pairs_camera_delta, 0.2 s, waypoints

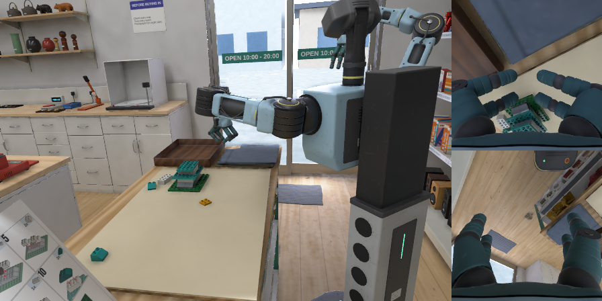R 517 -368 1317, 6 95 31, -88 19 -42, 112, tips 19 -66 131, 19 66 131, -19 66 131, -19 -66 131. L -9 -30 1377, 6 95 31, 76 16 -63, 22, tips 19 19 109, 19 -19 109, -19 -19 109, -19 19 109. Base. Camera 518, -6 -95 -31

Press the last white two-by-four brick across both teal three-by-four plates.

R: position x=+0 y=+0 z=+0 | L: position x=-9 y=+3 z=-5 rotation rx=-0.3 ry=-4.3 rz=-1.4 grip=-4 thumb thumb_x=+0 thumb_y=-2 thumb_z=+0 index index_x=+0 index_y=+4 index_z=-2 middle middle_x=+0 middle_y=+4 middle_z=-2 ring ring_x=+0 ring_y=-3 ring_z=-1 | base forward=+0 left=+0 turn_left=+0.0
